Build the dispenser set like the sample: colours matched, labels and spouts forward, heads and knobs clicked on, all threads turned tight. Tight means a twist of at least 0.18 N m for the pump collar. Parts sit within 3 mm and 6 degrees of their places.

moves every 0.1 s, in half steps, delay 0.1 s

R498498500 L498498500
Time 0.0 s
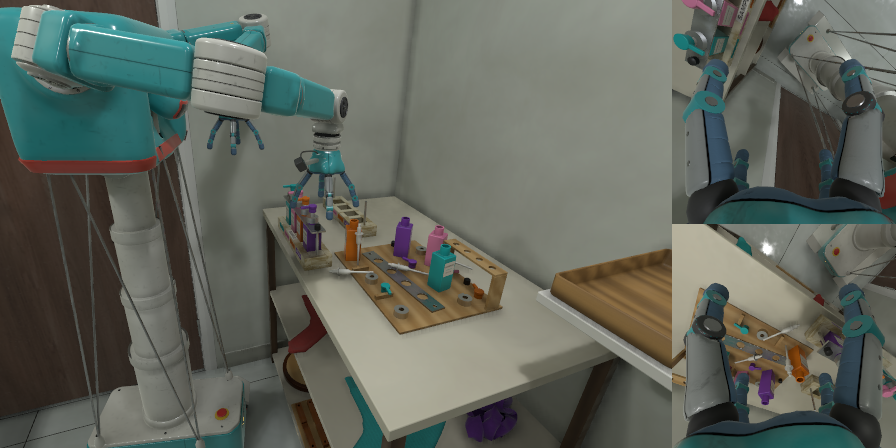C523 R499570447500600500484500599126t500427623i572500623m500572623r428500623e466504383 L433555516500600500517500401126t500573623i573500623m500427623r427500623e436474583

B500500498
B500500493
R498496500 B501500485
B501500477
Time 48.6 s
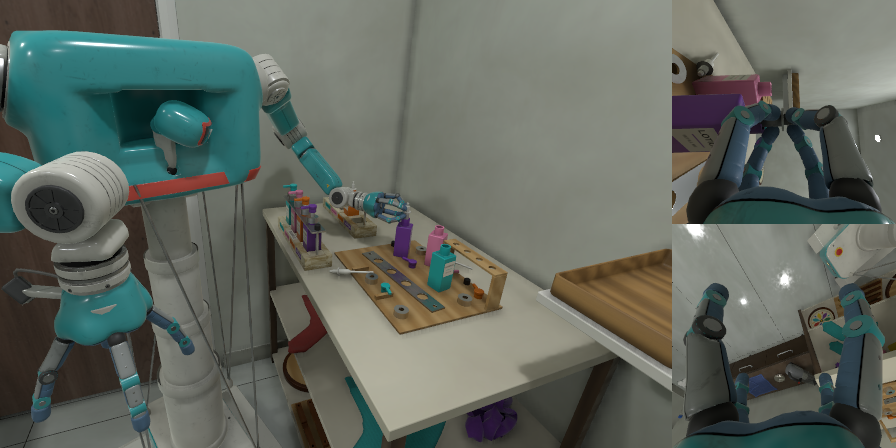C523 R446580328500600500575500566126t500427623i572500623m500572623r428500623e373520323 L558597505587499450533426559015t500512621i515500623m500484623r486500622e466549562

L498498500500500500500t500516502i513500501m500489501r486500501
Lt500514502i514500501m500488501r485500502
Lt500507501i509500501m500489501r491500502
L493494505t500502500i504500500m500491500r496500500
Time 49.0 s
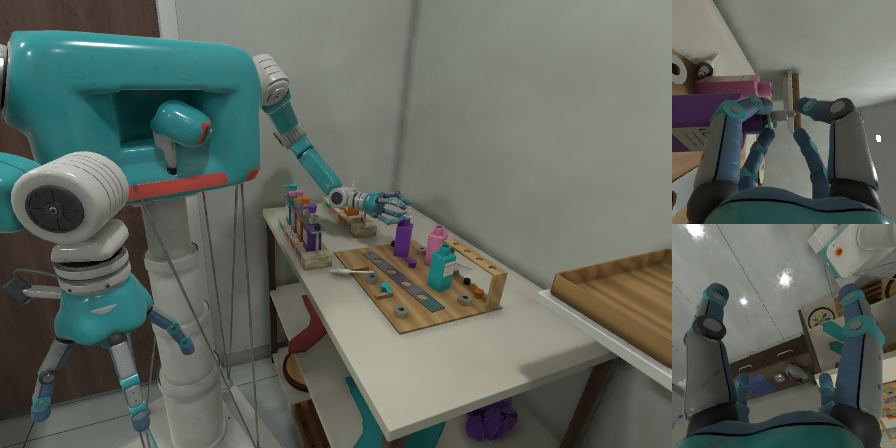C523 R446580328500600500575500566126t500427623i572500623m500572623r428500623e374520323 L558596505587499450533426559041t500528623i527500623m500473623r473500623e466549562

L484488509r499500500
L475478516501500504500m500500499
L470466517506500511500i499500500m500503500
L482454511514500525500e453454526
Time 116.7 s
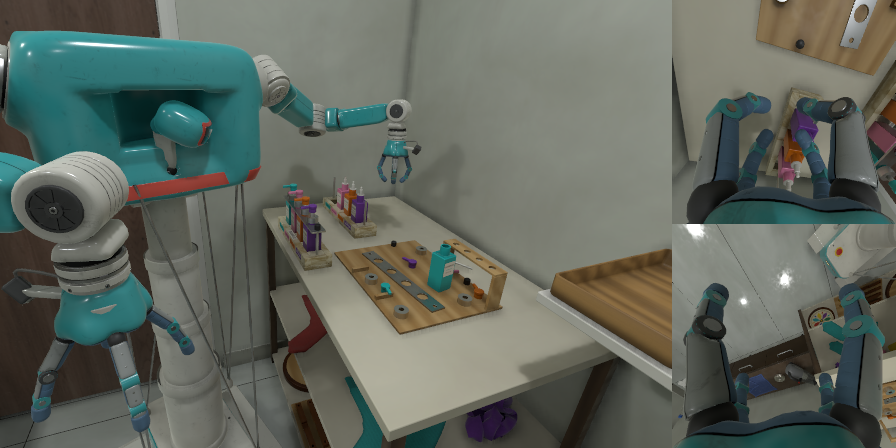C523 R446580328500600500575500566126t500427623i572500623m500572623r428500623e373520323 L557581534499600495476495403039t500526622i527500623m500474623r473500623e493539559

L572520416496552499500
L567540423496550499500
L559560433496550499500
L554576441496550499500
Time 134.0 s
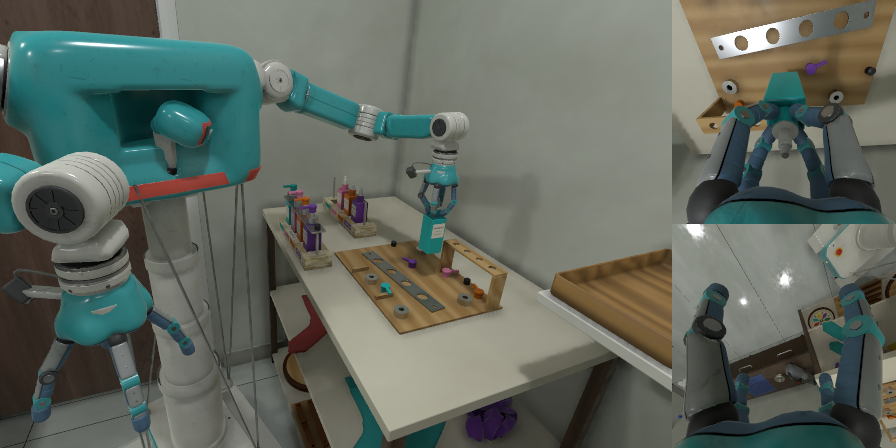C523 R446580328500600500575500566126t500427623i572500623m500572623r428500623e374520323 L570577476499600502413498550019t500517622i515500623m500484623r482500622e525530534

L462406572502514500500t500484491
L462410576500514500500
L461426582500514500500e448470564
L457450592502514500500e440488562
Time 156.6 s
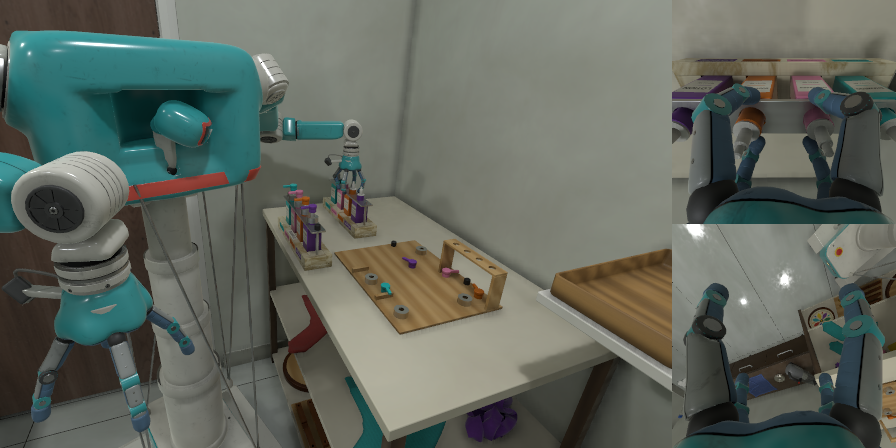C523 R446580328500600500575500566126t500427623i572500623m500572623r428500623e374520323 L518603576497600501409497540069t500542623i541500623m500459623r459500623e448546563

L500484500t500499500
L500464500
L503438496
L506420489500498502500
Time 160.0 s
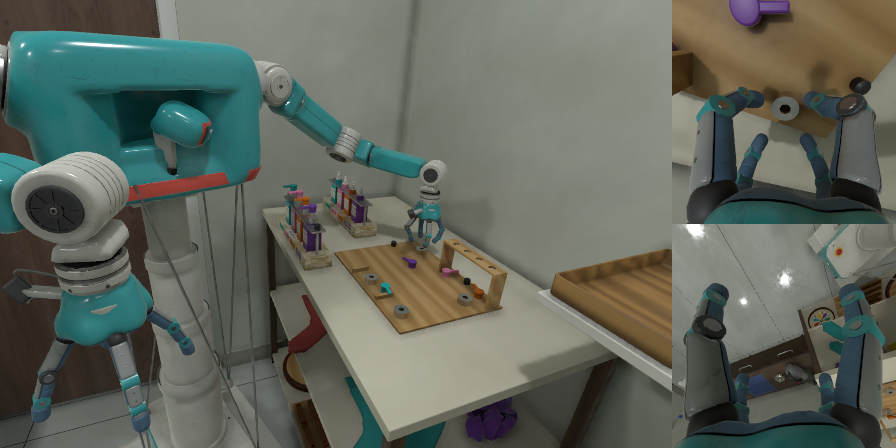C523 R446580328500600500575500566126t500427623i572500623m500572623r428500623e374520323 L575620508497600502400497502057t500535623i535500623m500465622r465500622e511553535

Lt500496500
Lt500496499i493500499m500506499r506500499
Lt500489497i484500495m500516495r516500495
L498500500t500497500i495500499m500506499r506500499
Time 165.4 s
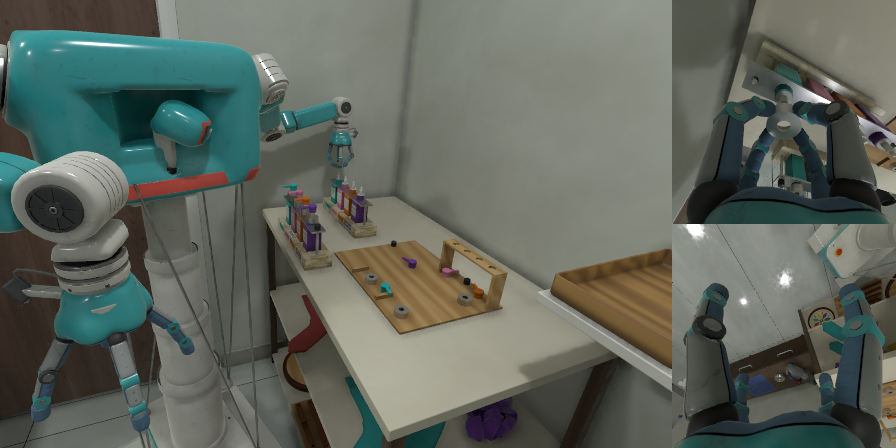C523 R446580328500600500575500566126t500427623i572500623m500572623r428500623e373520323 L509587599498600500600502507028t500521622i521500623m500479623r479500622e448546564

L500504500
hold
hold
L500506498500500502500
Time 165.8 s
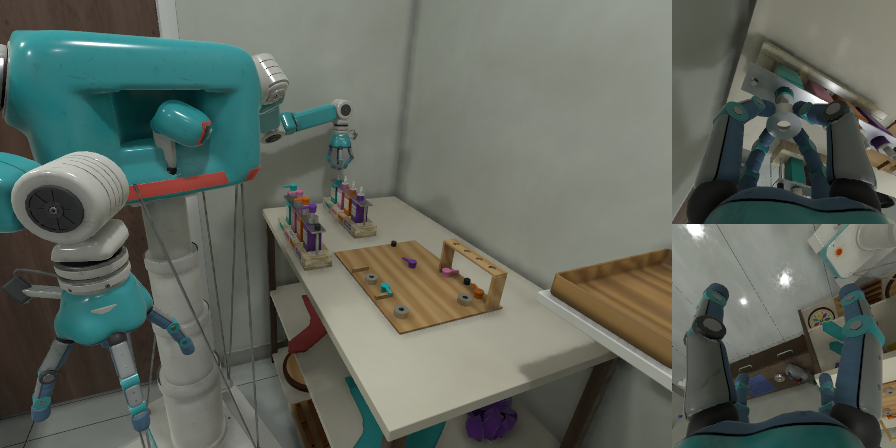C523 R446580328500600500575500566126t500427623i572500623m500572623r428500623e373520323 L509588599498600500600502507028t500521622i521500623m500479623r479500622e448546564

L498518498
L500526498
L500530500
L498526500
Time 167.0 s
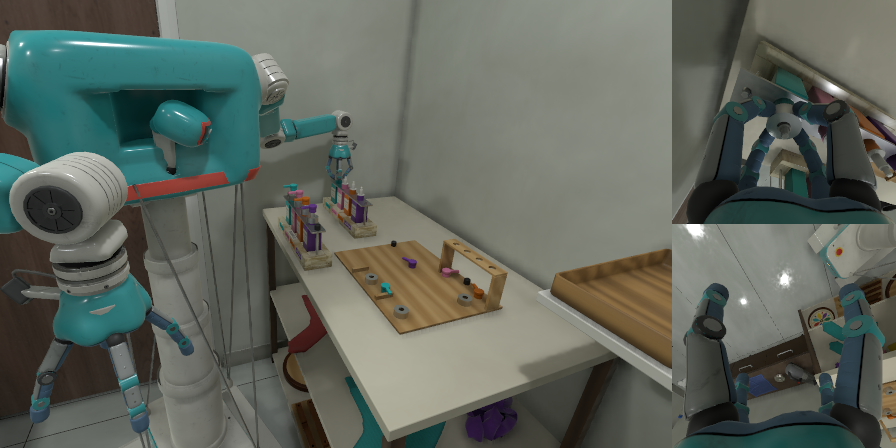C523 R446580328500600500575500566126t500427623i572500623m500572623r428500623e373520323 L509598599497600500600503507028t500521622i521500622m500479623r479500622e449550561

L500506500500528502500
L500506500500560502500
L500506500498584502500
L500502502498602500500
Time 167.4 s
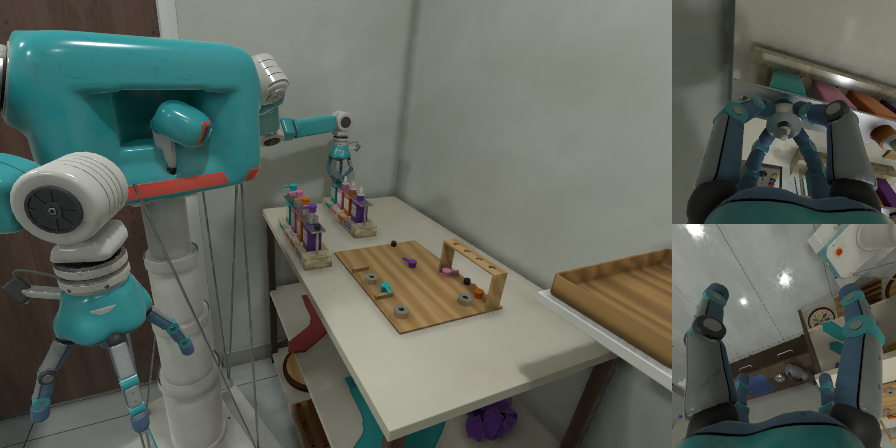C523 R446580328500600500575500566126t500427623i572500623m500572623r428500623e373520323 L509599599497600500595503468028t500521622i521500622m500479623r479500622e448547563

L498498502500610500500
L498498502500610500500
L498498502500610500500e497488508
L500498502500610500500e500504498
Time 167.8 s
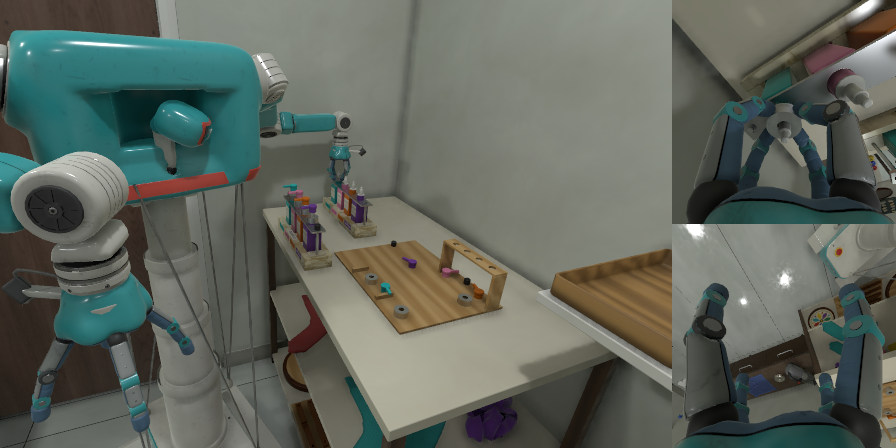C523 R446580328500600500575500566126t500427623i572500623m500572623r428500623e374520323 L509599599497600500540502409028t500521622i521500622m500479623r479500622e446542565

L498498500500610500500e500502500
L498498502500610500500e500500500
L500498502500610502500e502496502
L500498502500610502500e502500500
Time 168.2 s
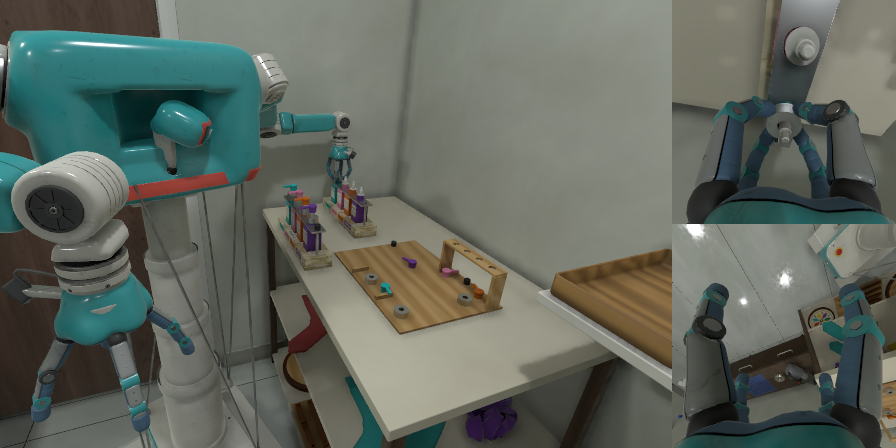C523 R446580328500600500575500566126t500427623i572500623m500572623r428500623e374520323 L509599599497600501459499409028t500521622i521500622m500479623r479500622e446542565

L498498502500610500500e500500500
L498498500500610500500e500504498
L498498500500612502500e500498502
L500498500500610502500e502502500
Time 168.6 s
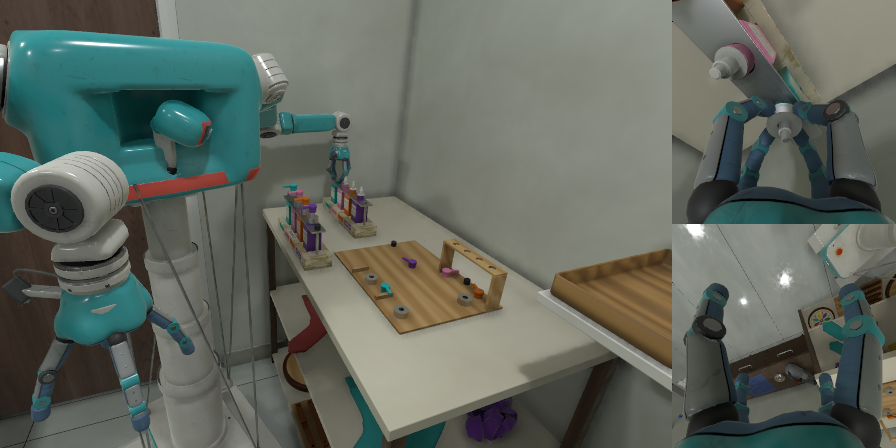C523 R446580328500600500575500566126t500427623i572500623m500572623r428500623e373520323 L508599599497600500405497469028t500521622i521500622m500479623r479500622e446543565

L500498502500610500500
L500498502500610500500e500502498
L498498502500610502500
L500500500500612502500e502502498
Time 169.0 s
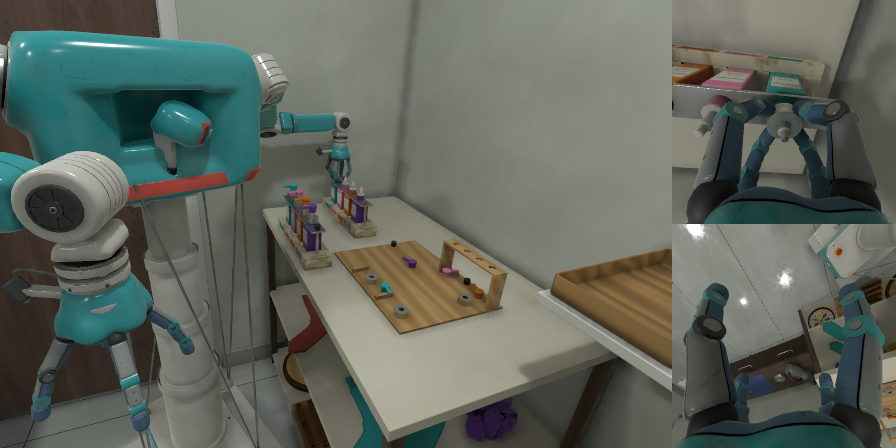C523 R446580328500600500576500566126t500427623i572500623m500572623r428500623e373520323 L509599599497600500413497549028t500521622i521500622m500479622r479500622e446542566

L498498500500612500500e500506498
L498498500500610500500e500506498
L498498500500610500500e500500500
L500498500500610500500e502500500
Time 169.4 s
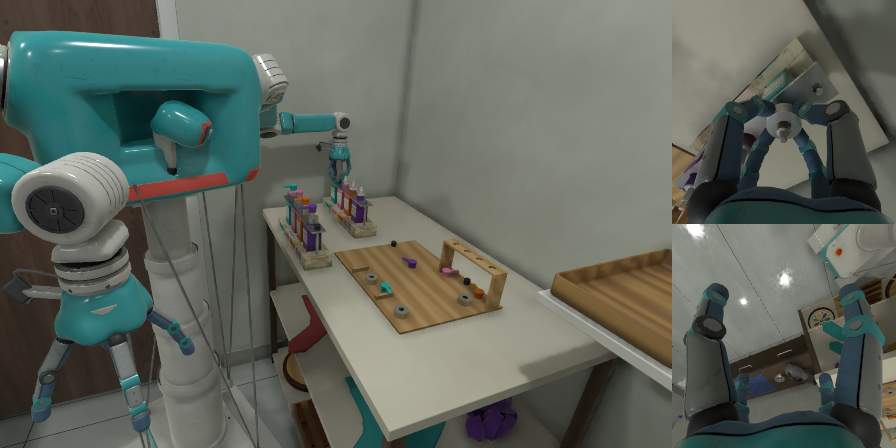C523 R446580328500600500575500566126t500427623i572500623m500572623r428500623e374520323 L509599599497600500479500598028t500521622i521500622m500479622r479500622e446543565

L500498500500610502500e500496502
L500498500500610502500e500500500
L498498500500612500500
L498498500500602500500
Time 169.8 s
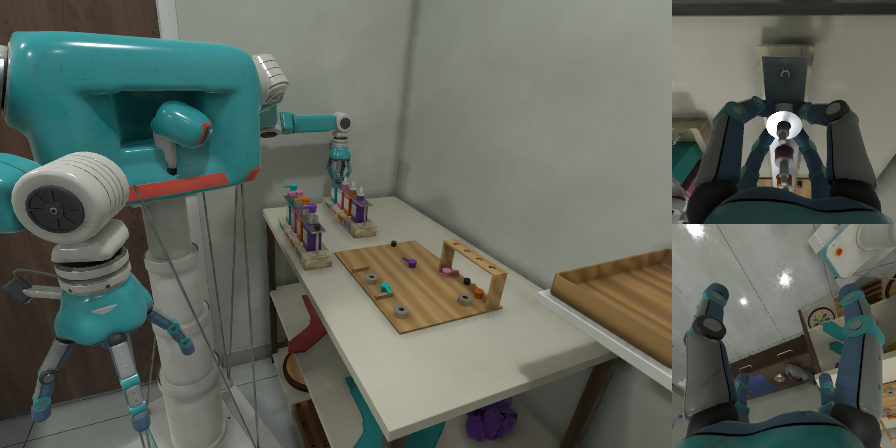C523 R446580328500600500575500566126t500427623i572500623m500572623r428500623e373520323 L509599599497600500558502581028t500521622i521500622m500479622r479500622e446541566

L500498502500564500500
L500498502500522500500
L500498500500504500500
hold
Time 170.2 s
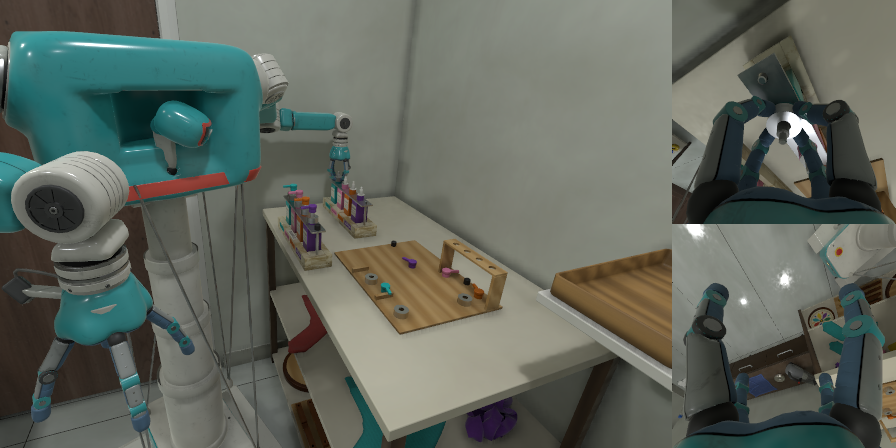C523 R446580328500600500575500566126t500427623i572500623m500572623r428500623e373520323 L509599599497600500579503561028t500521622i521500622m500479622r479500622e446539567

Lt500492497i487500495m500513495r513500495
Lt500497499i496500498m500505498r504500498
L500498500500494500500t500501500i501500500m500499500r499500500
L500498500500470500500t500502500i502500500m500498500r498500500e501514492
L500500500500442500500t500503500i503500500m500497500r497500500
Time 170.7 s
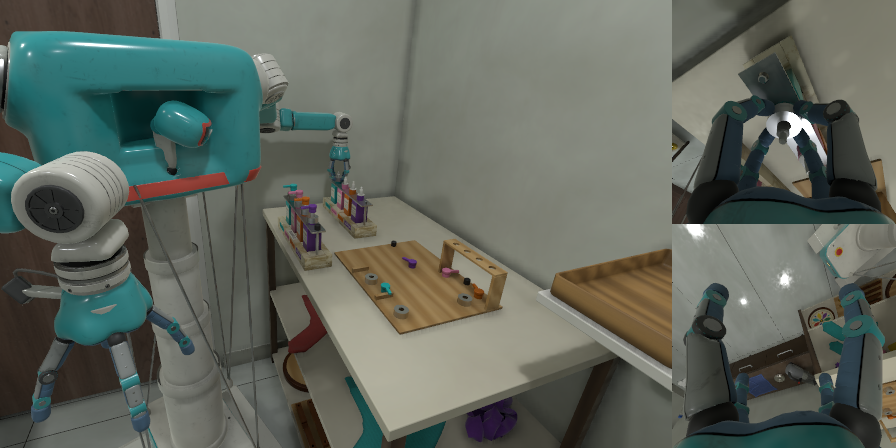C523 R446580328500600500575500566126t500427623i572500623m500572623r428500623e373520323 L509599599497600500573502569032t500523623i523500623m500477623r477500623e446540566

L498500502500416500500
L500498502500398500500
L500498500500390500500e509532483
L500498500500388500500i501500500m500499500r499500500
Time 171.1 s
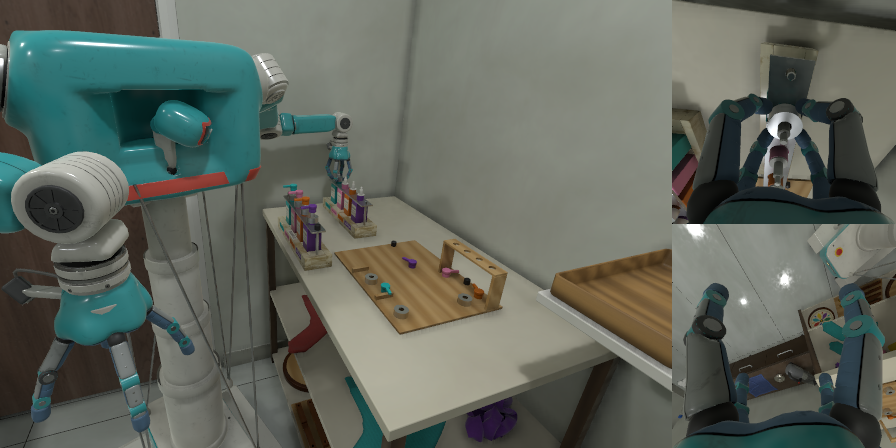C523 R446580328500600500575500566126t500427623i572500623m500572623r428500623e373520323 L509599599497600500509501600036t500525623i525500623m500475623r475500623e447546564

L500498500500388500500t500501500i501500500m500498500
L500498502502388500500i502500500r498500500
L500498500502388500500t500502500e516536479
L500498500500386500500
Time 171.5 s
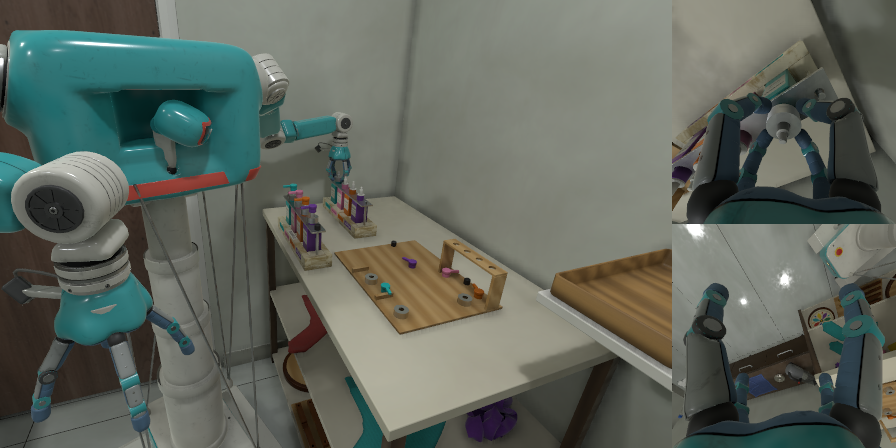C523 R446580328500600500575500566126t500427623i572500623m500572623r428500623e374520323 L509599599497600500431498572039t500526623i526500623m500474623r474500623e450553560

L500498500500388500500m500499500
L500498502500388500500
L500498500500388500500e510514490
L500498500500388500500e500502498
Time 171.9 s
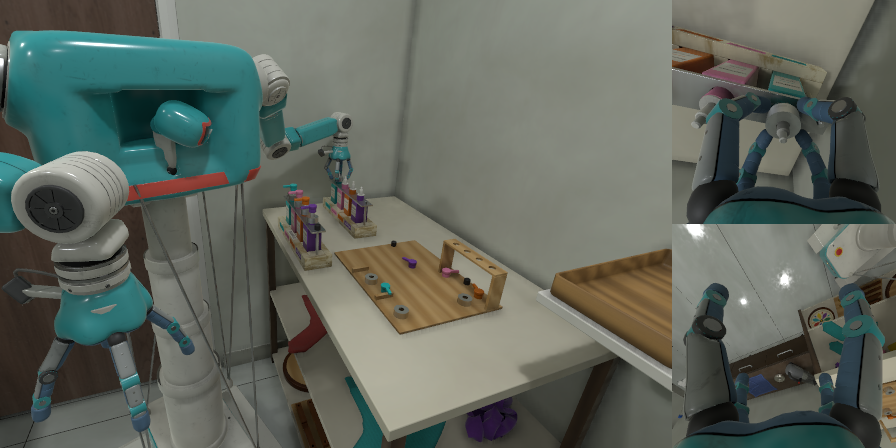C523 R446580328500600500575500566126t500427623i572500623m500572623r428500623e373520323 L509599599497600499400497495040t500527623i527500623m500473623r473500623e454558556

L500498500500388500500e498496502
L500498500500388500500e500498502
L500498500500388500500e500498502
L500496500500388500500e502502498
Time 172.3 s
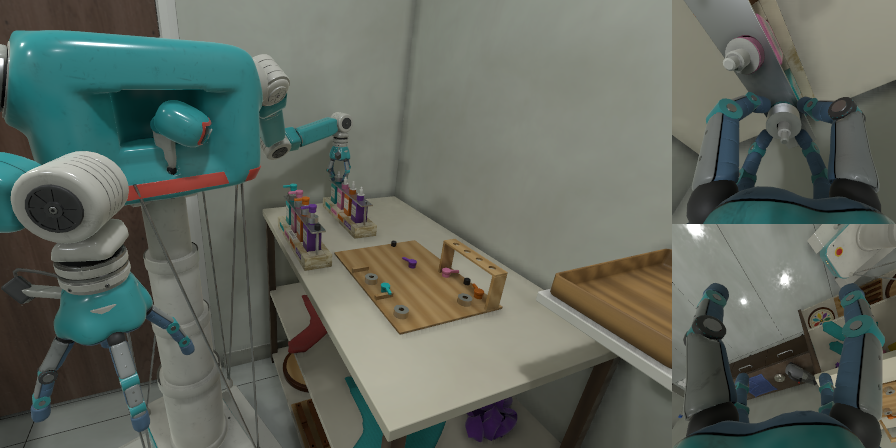C523 R446580328500600500576500566126t500427623i572500623m500572623r428500623e373520323 L509599599497600499438497422040t500527623i527500623m500473623r473500623e453557556

L502496500500388500500e502502498
L502498500500388500500e500502500
L500498500500388500500e498500502
L500498500500388500500e500502498
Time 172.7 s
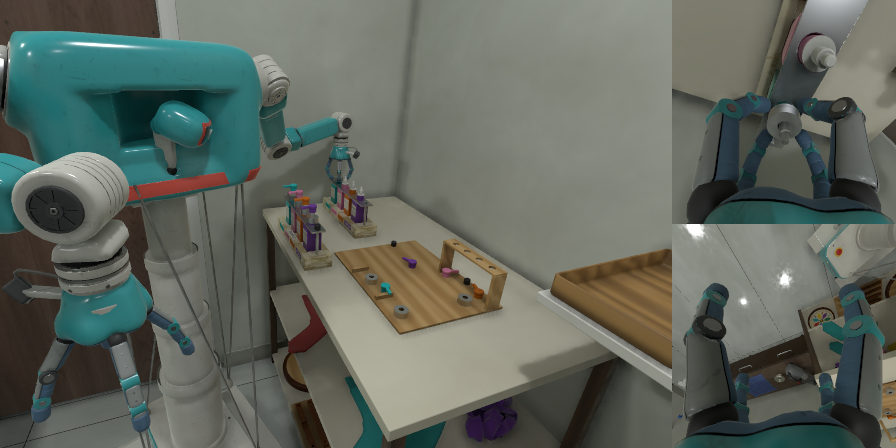C523 R446580328500600500575500566126t500427623i572500623m500572623r428500623e374520323 L509599599497600499517500402040t500527623i527500623m500473623r473500623e454558556

L500498500500388500500e500502498
L498498500500388500500e498498500
L498498500500386500500e498498500
L500498500500386500500e503504496
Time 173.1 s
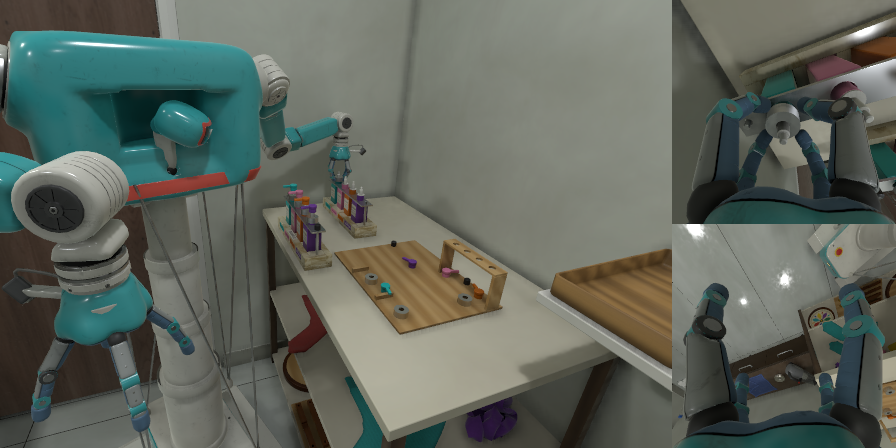C523 R446580328500600500575500566126t500427623i572500623m500572623r428500623e373520323 L509599599497600499586502449040t500527623i527500623m500473623r473500623e454557556

L500500500500388500500
L500498500500396500500
L500498500500436500500
L498498502500476502500
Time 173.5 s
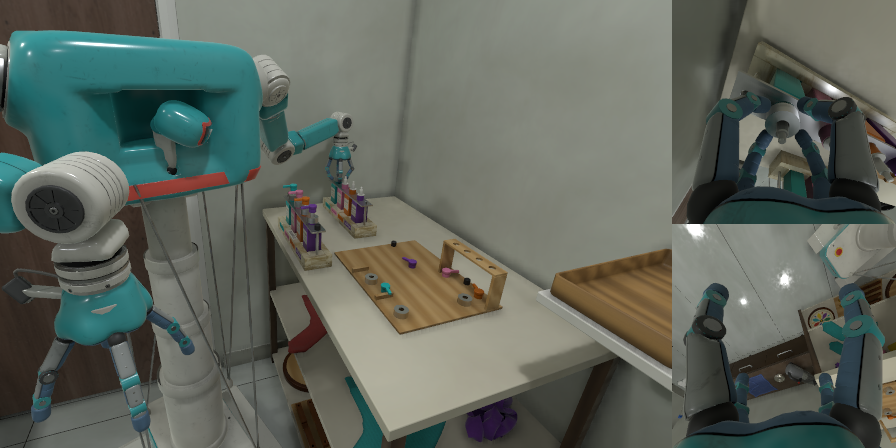C523 R446580328500600500575500566126t500427623i572500623m500572623r428500623e373520323 L510599598498600499599502516041t500527623i527500623m500473623r473500623e457561553

L498498502
hold
Lt500497500i497500500m500504500r503500500
Lt500496500i496500500r504500500
L500500500500502500500m500505500
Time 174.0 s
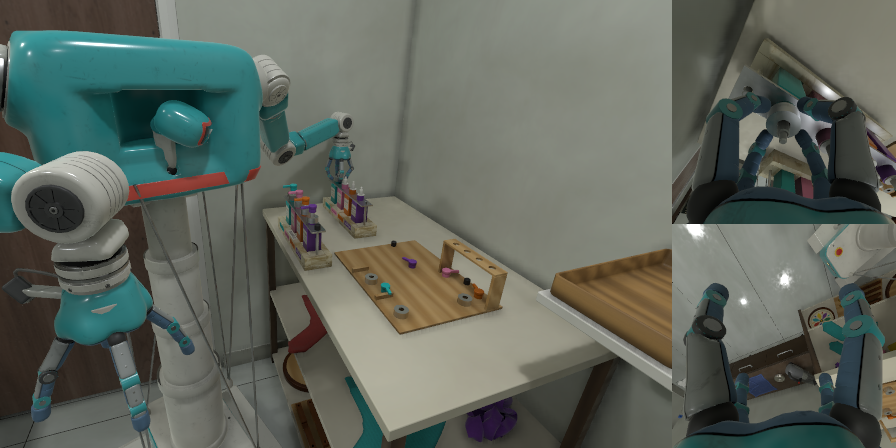C523 R446580328500600500575500566126t500427623i572500623m500572623r428500623e373520323 L509599598497600499598503518038t500526623i526500623m500474623r474500623e457561553

L500500502t500496500i496500500m500505500r504500500
L498500502500506500500t500496500i496500500m500505500r504500500
L500500502500528498500t500496500i495500500m500499500r504500500
L500500500500556498500t500499499i497500499m500503499r502500499
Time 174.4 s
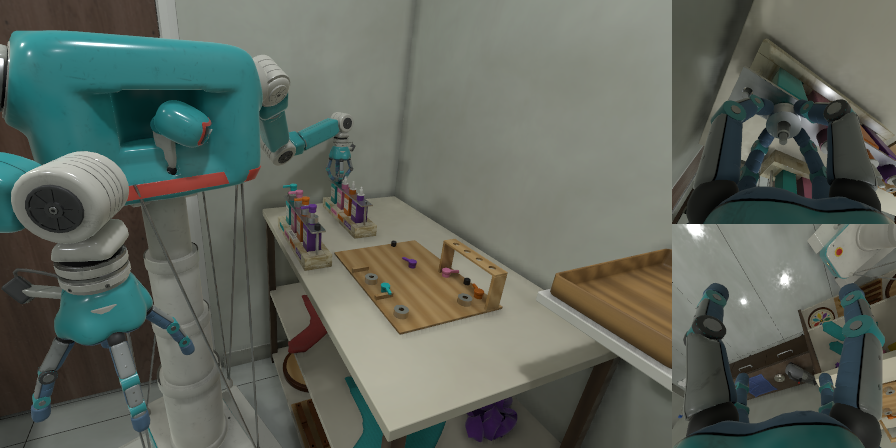C523 R446580328500600500575500566126t500427623i572500623m500572623r428500623e373520323 L509599599497600499599503513031t500522623i523500623m500478624r478500623e457561554

L500500500500582500500t500494497i491500496m500511495r509500496
L498500502500600500500t500490495i484500492m500519491r516500492
L500500500500608500500t500488495i482500492m500519491r518500492
L500498500500610500500i483500492r517500492
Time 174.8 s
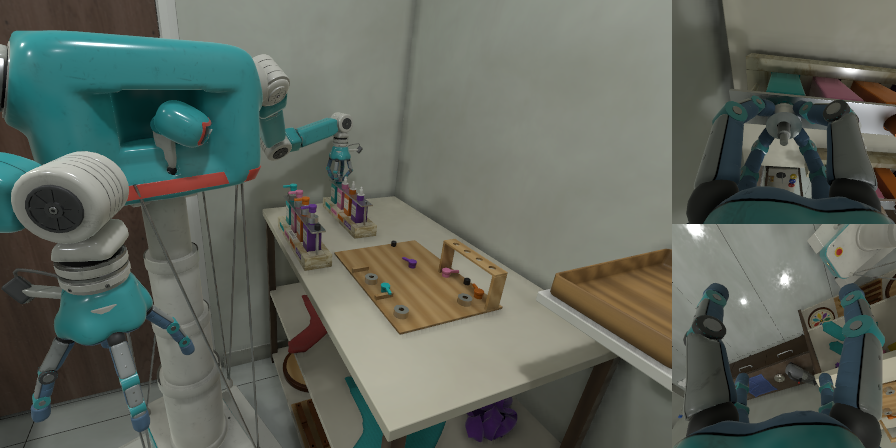C523 R446580328500600500575500566126t500427623i572500623m500572623r428500623e373520323 L509600599497600500587502450029t500521622i521500622m500479622r479500622e452556558

L500498502500608500500
L500498502500608500500
L500498500500608500500
L500498500498610500500
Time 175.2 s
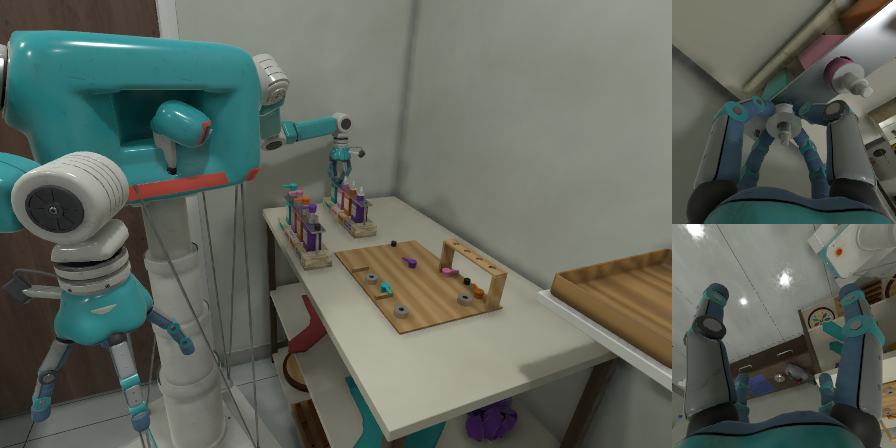C523 R446580328500600500575500566126t500427623i572500623m500572623r428500623e374520323 L509600599497600500522501402028t500521622i521500622m500479622r479500622e448549562

L500498502498610500500
L500498502500610500500
L500498502500608500500
L500498502500608500500e497490506
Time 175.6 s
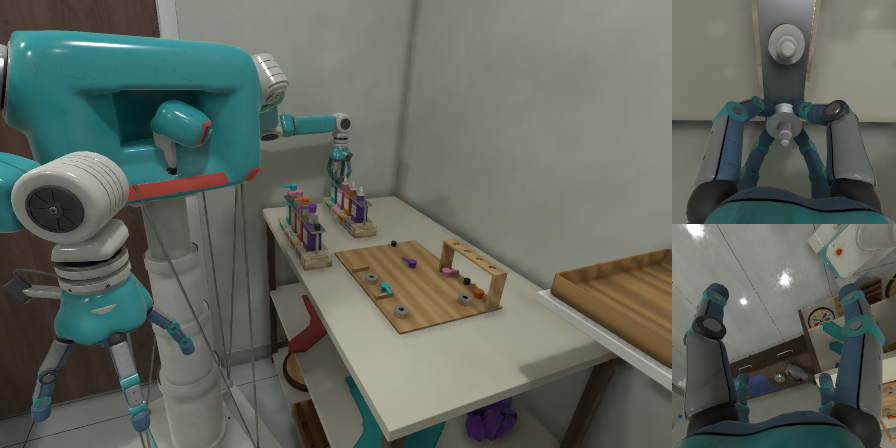C523 R446580328500600500575500566126t500427623i572500623m500572623r428500623e374520323 L509600599497600500443498418028t500521622i521500622m500479622r479500622e447542565

L500498502500610500500e500504498
L498498500500610500500e500504498
L498498502500610500500e500502498
L500498502500610500500e500500500
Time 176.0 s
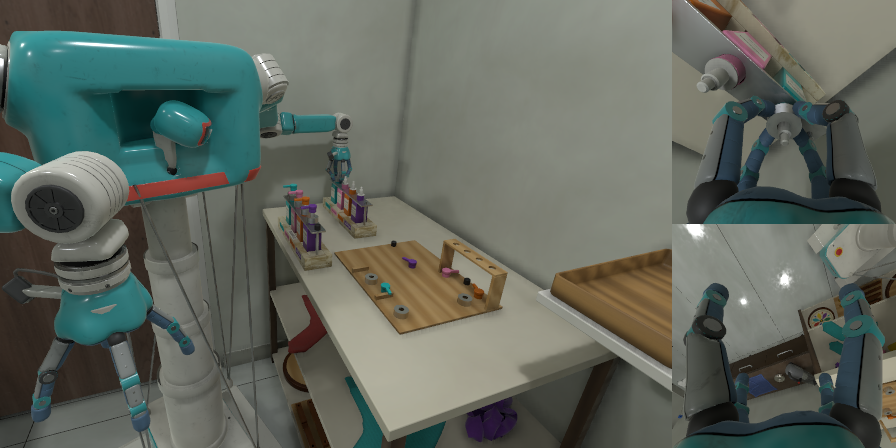C523 R446580328500600500575500566126t500427623i572500623m500572623r428500623e374520323 L509600599497600500401497486028t500521622i521500622m500479622r479500622e447543565

L500498500500608500500e500500500
L500498500502608500500e498498502
L500498502500610500500e498500500
L498498502500610500500e500500500
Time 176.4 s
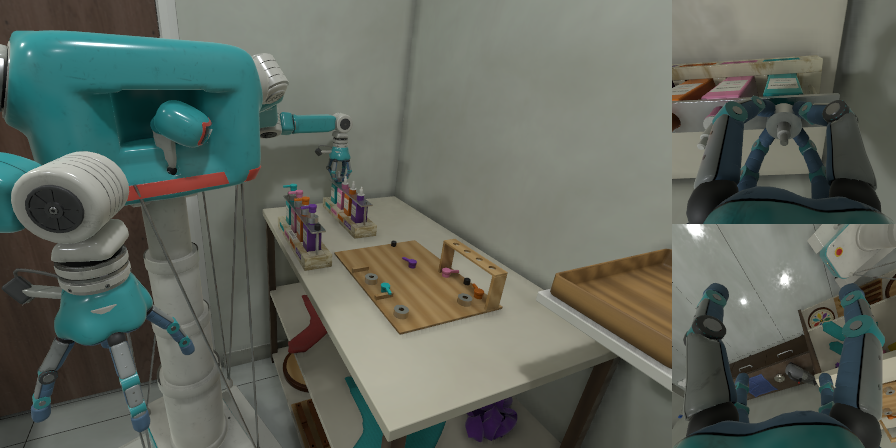C523 R446580328500600500575500566126t500427623i572500623m500572623r428500623e374520323 L509600599497600501423497563028t500521622i521500622m500479622r479500622e447543565

L498498502500610500500e501506496
L498498500500610500500
L500500500500608500500e500502500
L500500500500608500500e500500500
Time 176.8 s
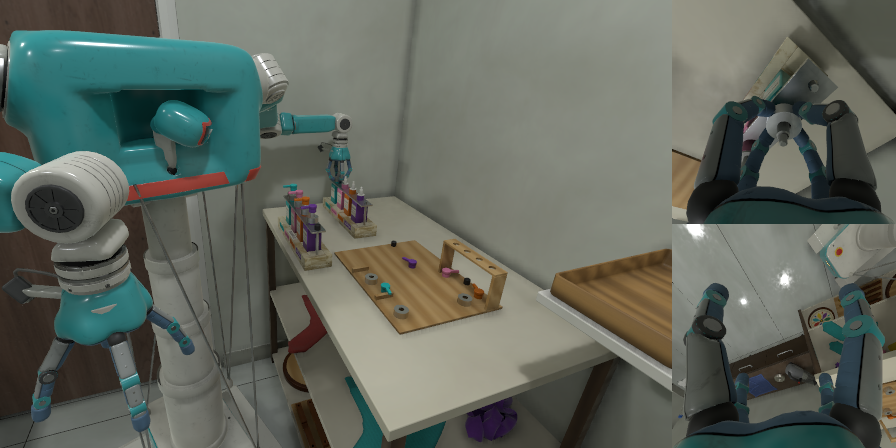C523 R446580328500600500575500566126t500427623i572500623m500572623r428500623e373520323 L509600599497600500494500600028t500521622i521500622m500479622r479500622e446543565

L500498500500610500500
L498498500500602500500
L498498500500564500500
hold
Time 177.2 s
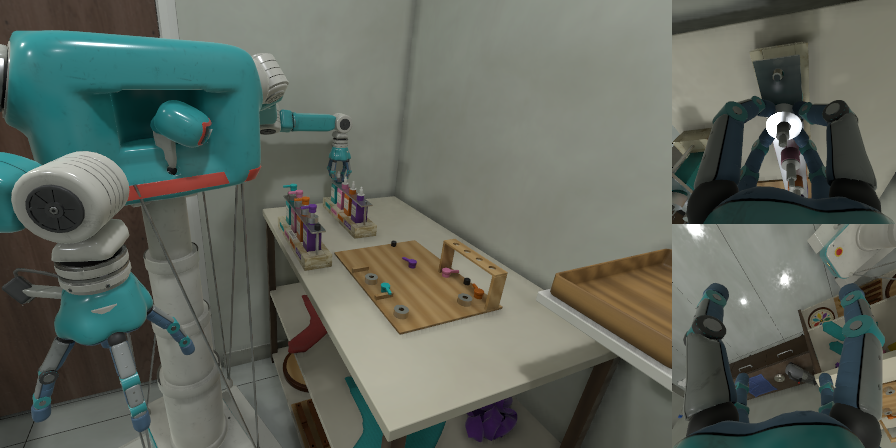C523 R446580328500600500575500566126t500427623i572500623m500572623r428500623e373520323 L509600599497600500564502577028t500521622i521500622m500479622r479500622e446539567

L500498500500504500500
hold
hold
Lt500491496i487500495m500513495r512500495
L500498502500494500500t500497499i496500499m500505499r504500499
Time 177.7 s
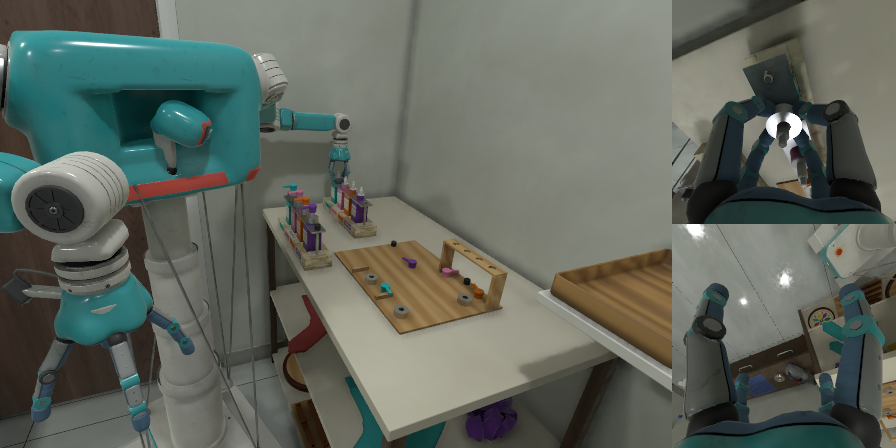C523 R446580328500600500575500566126t500427623i572500623m500572623r428500623e373520323 L509600599497600500568502574029t500521622i521500622m500479622r479500622e446539567

L500498502500472500500t500501500i501500500m500499500r499500500
L500500500500446500500t500502500i502500500m500498500r498500500e504520491
L500500500500420500500t500503500i503500500m500497500r497500500
L500498502500402500500
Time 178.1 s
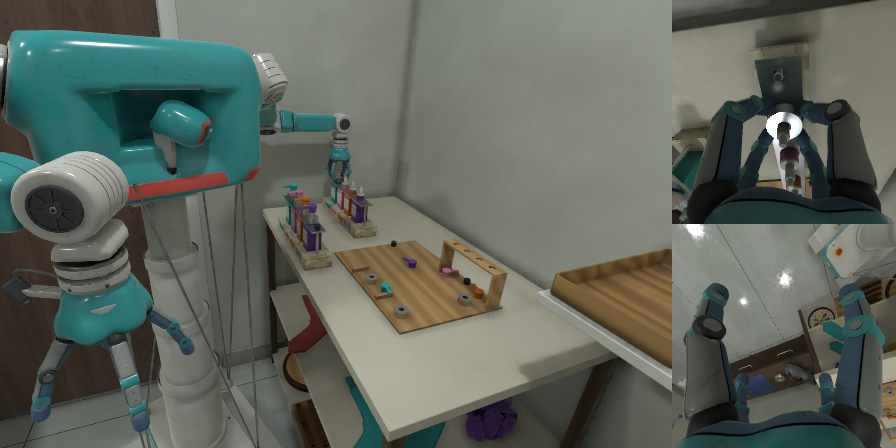C523 R446580328500600500575500566126t500427623i572500623m500572623r428500623e373520323 L509600599497600500535501594033t500524623i523500623m500477623r476500623e446542565

L498498500500394500500t500502500
L500498500500392500500e509532483
L500498500500392500500
L500498500500394502500
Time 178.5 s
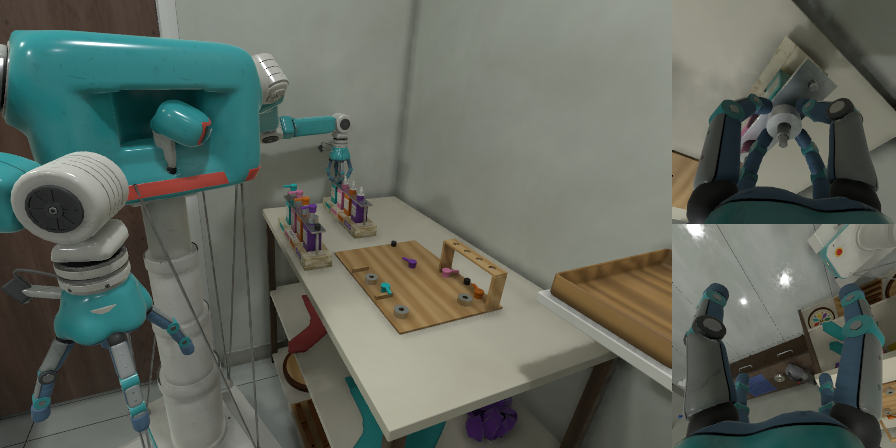C523 R446580328500600500575500566126t500427623i572500623m500572623r428500623e374520323 L509600599497600500457499590037t500525623i525500623m500475623r475500623e448548562

L500498502500394502500t500501500i501500500m500499500r499500500
L500498502500392500500i502500500m500498500e516534481
L500498500502392500500
L500498500502394500500r499500500
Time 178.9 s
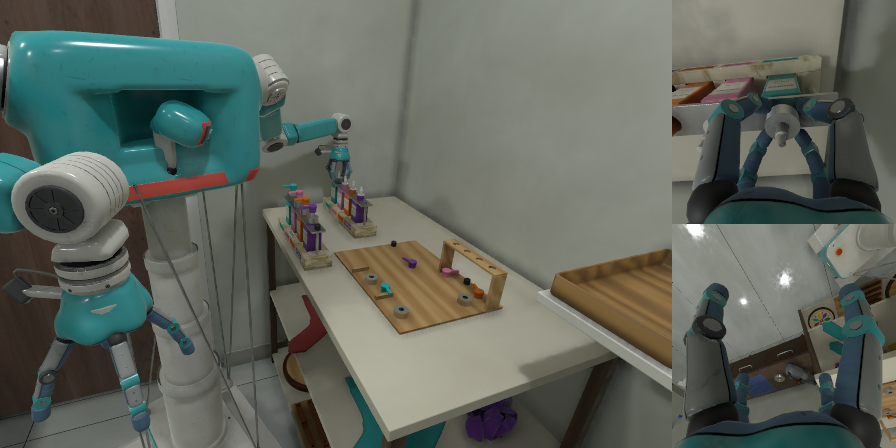C523 R446580328500600500575500566126t500427623i572500623m500572623r428500623e373520323 L509600599497600500405497530039t500526623i526500623m500474623r474500623e451555558

L500498502500394500500
L500498500500392500500e515518486
L500498500500392500500t500501500e505506493
L500498500500394500500e503502496
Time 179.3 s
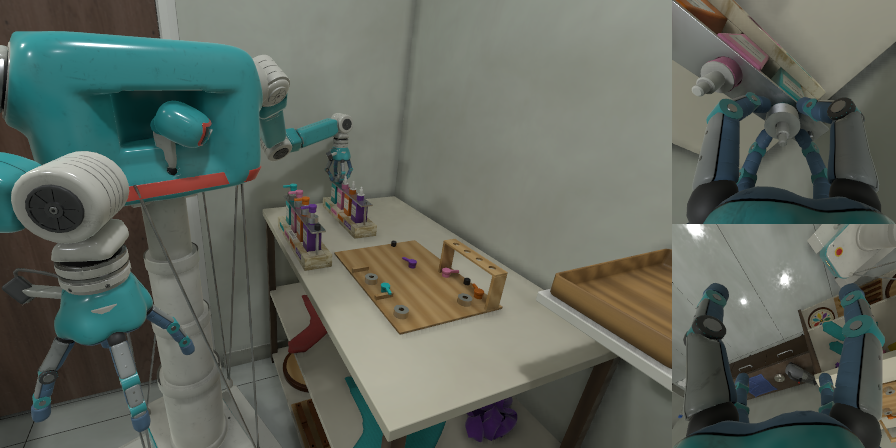C523 R446580328500600500576500566126t500427623i572500623m500572623r428500623e373520323 L509600599497600499412497452040t500526623i527500623m500473623r474500623e454558556

L500498500500394500500e500502498
L500498500500394500500e498500502
L500496500500394500500e498498502
L502496500500392500500e500500498
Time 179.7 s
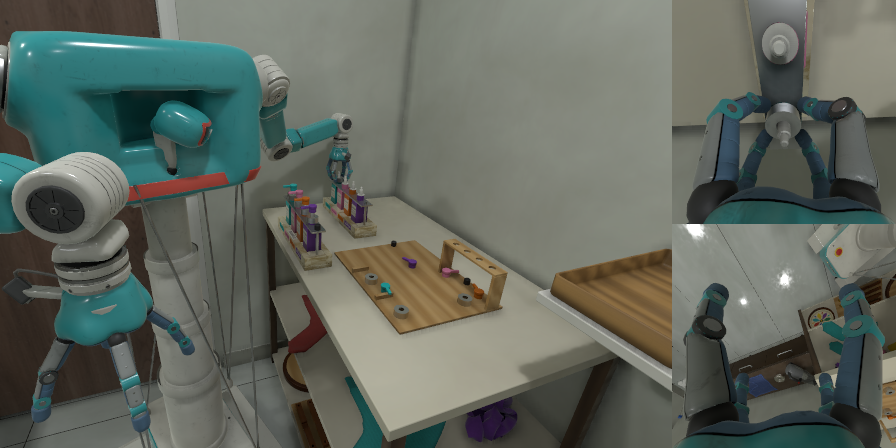C523 R446580328500600500575500566126t500427623i572500623m500572623r428500623e374520323 L509600599497600499474498403040t500527623i527500623m500473623r474500623e454558556

L502498498500392500500e502502498
L500498498500394500500e498500500
L500498500500394500500e496498501
L500498502500400500500e500502498
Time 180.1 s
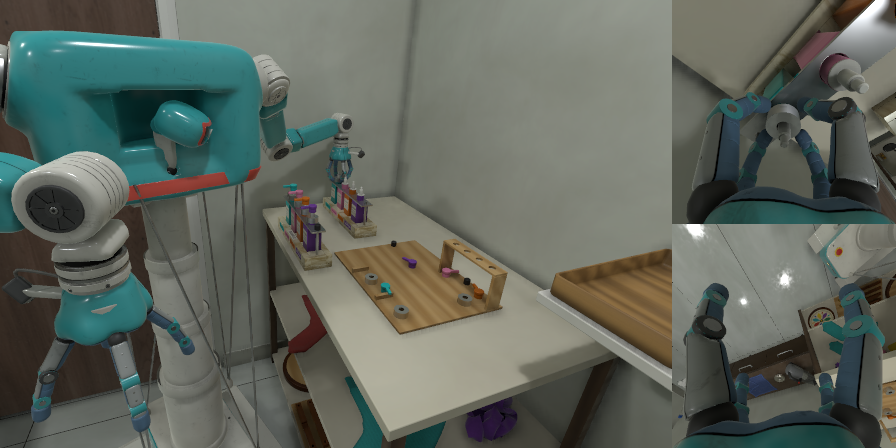C523 R446580328500600500575500566126t500427623i572500623m500572623r428500623e374520323 L509600599497600499552501415040t500527623i527500623m500473623r474500623e454558556

L500498500500436500500
hold
hold
hold
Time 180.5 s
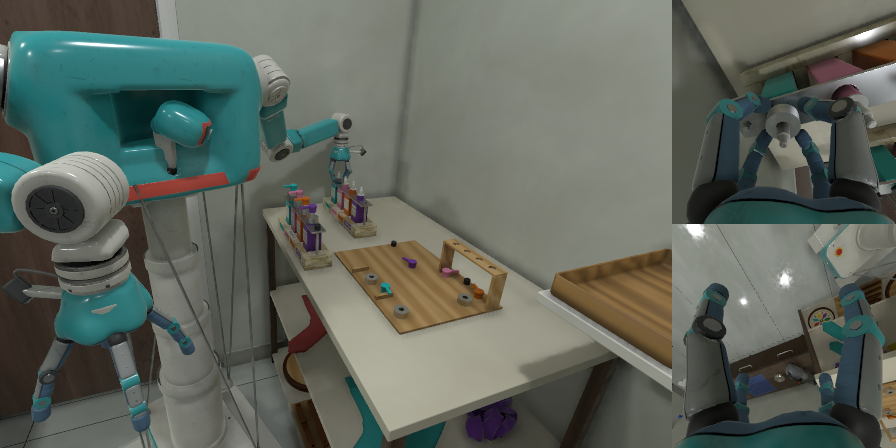C523 R446580328500600500575500566126t500427623i572500623m500572623r428500623e374520323 L510600599497600499574501432040t500527623i527500623m500473623r474500623e455559555

L498500502t500496500i495500500m500505500r504500500
hold
L498498502500502500500t500496500i495500500m500505500r504500500
L498498502500506500500t500496500i495500500m500505500r504500500
L498498502500528500500t500496500i500500499m500501500r504500500
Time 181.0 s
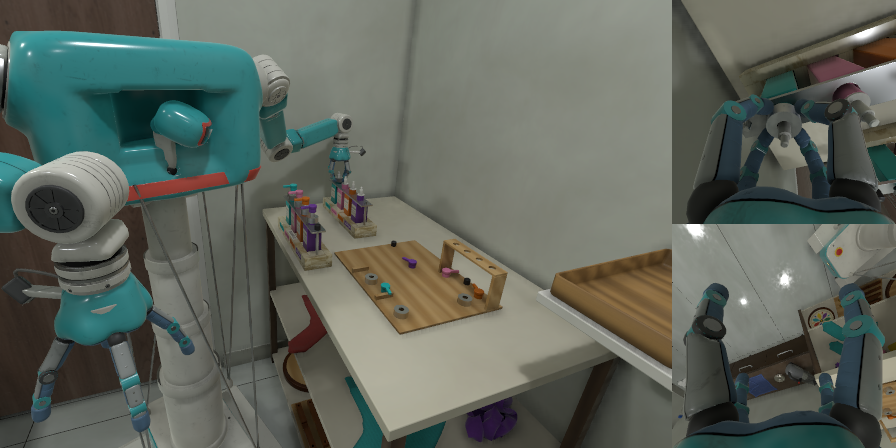C523 R446580328500600500575500566126t500427623i572500623m500572623r428500623e374520323 L509600599497600499572501431033t500523623i523500624m500477624r477500623e455559555

L498498502500554500500t500498499i495500498m500505498r504500499
L500500502500580500500t500493497i488500495m500512495r511500496
L500500502500598500500t500490495i482500493m500517492r515500493
L500498500500606500500t500492496i486500494m500513494r512500494
